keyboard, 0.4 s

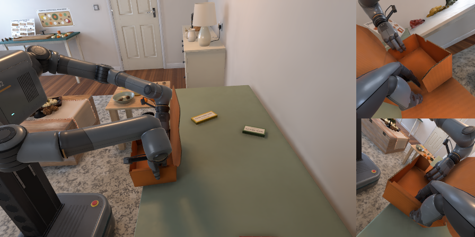R -110 576 549, 2 100 -8, -15 8 99, 4, tips 16 36 123, 24 57 124, 6 57 123, -14 43 56. L -129 607 775, -15 99 -3, -13 1 99, 15, tips 17 -31 123, 25 -63 125, 6 -63 123, -14 -63 120. Base. Camera 1406, -3 53 85, 100 6 0

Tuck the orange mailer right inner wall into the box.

R> a4 f17 s2 e1 x4 thumb 0 -4 2 middle 0 1 1 L> z2 thumb 0 1 0
